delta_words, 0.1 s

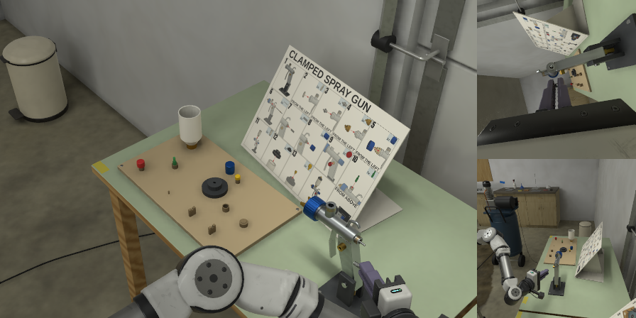R 226 863 692, -24 13 96, 3 99 -13, 7. Base. Camera 1030, 0 65 76, 100 1 0

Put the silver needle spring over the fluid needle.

R right 21 up 1 tipaway 4 cw 1 tipleft 4 close 7 B500500500
